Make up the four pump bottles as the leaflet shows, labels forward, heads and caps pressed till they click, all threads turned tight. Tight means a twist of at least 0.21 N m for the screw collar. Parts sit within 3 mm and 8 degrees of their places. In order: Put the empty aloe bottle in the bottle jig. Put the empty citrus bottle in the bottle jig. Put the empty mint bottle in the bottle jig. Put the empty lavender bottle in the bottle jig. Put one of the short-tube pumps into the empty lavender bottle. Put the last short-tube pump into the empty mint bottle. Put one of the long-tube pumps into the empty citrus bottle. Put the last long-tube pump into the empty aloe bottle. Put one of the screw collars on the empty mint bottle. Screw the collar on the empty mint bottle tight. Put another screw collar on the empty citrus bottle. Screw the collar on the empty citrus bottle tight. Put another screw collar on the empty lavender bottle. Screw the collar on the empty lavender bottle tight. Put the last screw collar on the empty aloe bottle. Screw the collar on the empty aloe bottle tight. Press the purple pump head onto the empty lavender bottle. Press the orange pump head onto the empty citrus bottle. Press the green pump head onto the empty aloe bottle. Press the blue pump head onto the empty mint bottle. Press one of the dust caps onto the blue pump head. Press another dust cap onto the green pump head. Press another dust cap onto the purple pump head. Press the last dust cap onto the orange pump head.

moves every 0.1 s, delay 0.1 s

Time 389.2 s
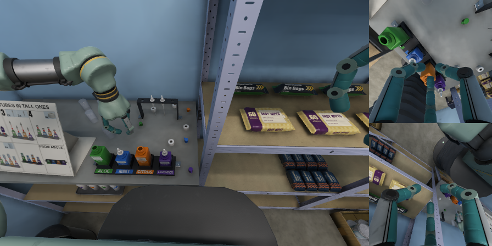C549 R557533280500600500400500494045t500469647i526515646m474515646e621496264 L445605335501600498509502600025t500520646i518490647m482490646e383538299

L541481576501490500500
L541483576501490500500
L540487575502490500500
L539491574502490500500
L535498568502491500500
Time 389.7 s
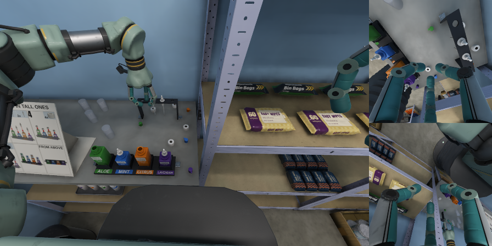C549 R557533280500600500400500494045t500469647i526515646m474515646e621496263 L460599365500600498496502600025t500520646i518490647m482490646e407534315

L531504561502492500500
L525512548502493500500
L516522530502494500500
L507525515502495500500
L501520505
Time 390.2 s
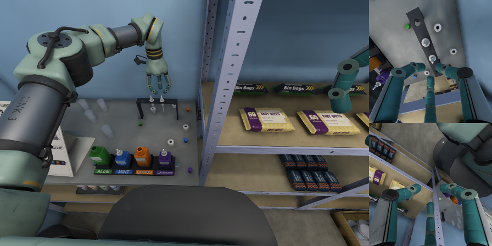C549 R557533280500600500400500494045t500469647i526515646m474515646e620496263 L471602385501600499485501599025t500520646i518490647m482490646e433538324

hold
hold
hold
hold
hold
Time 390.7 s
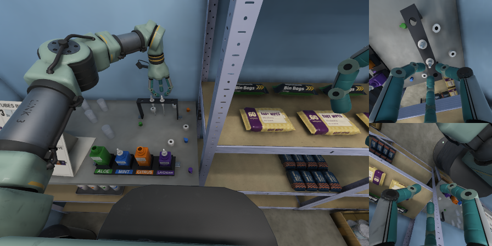C549 R557533280500600500400500494045t500469647i526515646m474515646e621496263 L471606387501600500483500599025t500520646i518490647m482490646e435542325

hold
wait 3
L497499497
hold
hold
hold
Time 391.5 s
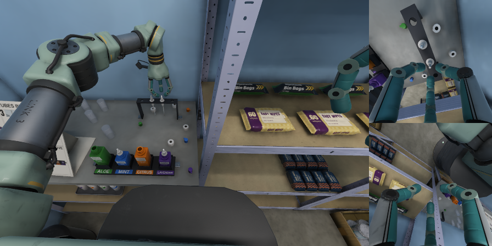C549 R557533280500600500400500494045t500469647i526515646m474515646e620496263 L471606386500600500483500599025t500520646i518490647m482490646e435542325

L499498498
hold
hold
L498508498t500499500i497502499m501501500
L498516498t500493497i489506495m509505496
L498522498t500498499i496502498m503501499
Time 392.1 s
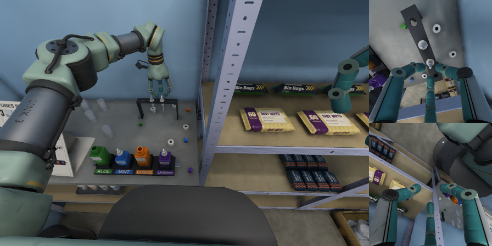C549 R557533280500600500400500494045t500469647i526515646m474515646e620496263 L470607386500600500483500599023t500520646i517490646m483490646e434542325

L498521498t500492497i490506495m510506495
L498515499t500500502i501500502m500500502
L499509498i501500503m499500503
Lt500500503i506496504m494496504
L499500498t500497501
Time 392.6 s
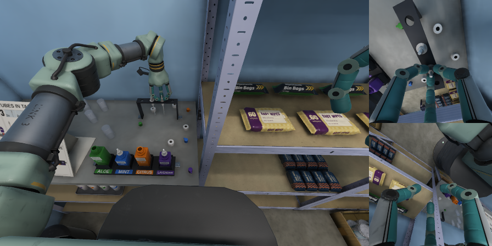C549 R557533280500600500400500494045t500469647i526515646m474515646e620496263 L470614386500600500483500599013t500516646i512494646m487493646e434546325

L499493498t500495498i493504497m507504497
L499485498t500485491i478513486m522513486
L499470498t500498499i498501499m502501499
L499457498t500490496i490506494m511506494
L499446498t500482491i480511486m521511486
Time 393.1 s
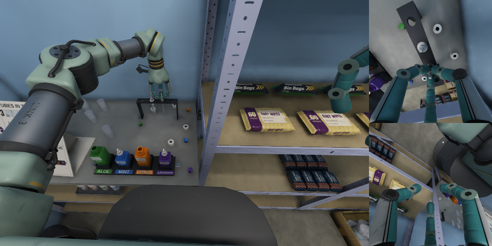C549 R557533280500600500400500494045t500469647i526515646m474515646e621496263 L470610386500600500483500599008t500511645i510494645m488494645e434545325

L499441498t500480488i476513482m524514482
L499440498t500483490i479512484m522513484
L499441495t500486492i481511487m519511487
L496447481t500488493i483510489m517510489
L492455464i484509489m516509489
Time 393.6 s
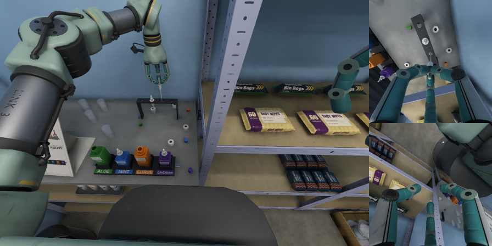C549 R557533280500600500400500494045t500469647i526515646m474515646e620496263 L470588386501600500483500599006t500509645i509494645m489494645e436532323

L488468446t500489494i485509490m516509490
L485479434i486508491m515508491
L484488427
L484492424499500500500t500489494
L484495422t500490494
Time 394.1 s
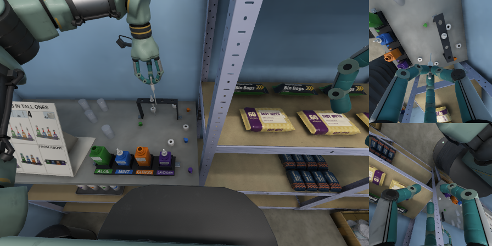C549 R557533280500600500400500494045t500469647i526515646m474515646e621496263 L467577365500600501484499599006t500510645i510494645m489494645e418521316

L484496422
L484499421
L484500422
L485503424
L486506430t500488494i485508491m516509490
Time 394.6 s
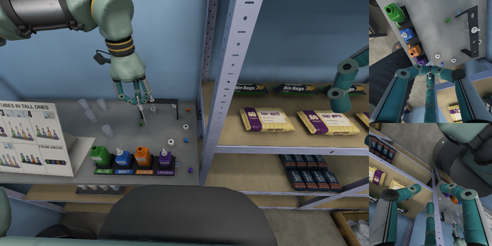C549 R557533280500600500400500494045t500469647i526515646m474515646e621496264 L461576336500600501484499599006t500510645i510494645m489494645e399520306

L489511444
L493516461
L496517478
L498514489t500489494i485507491m515508491
L499509496
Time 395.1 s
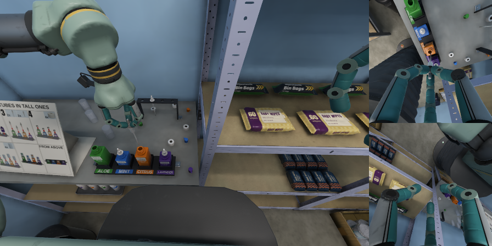C549 R557533280500600500400500494045t500469647i526515646m474515646e621497264 L458582318500600500484500599006t500510645i510494645m489494645e390524301

L500505497t500490495i487507492m514508492
L500503498
Lm513507492
Lt500491495
Li488506493
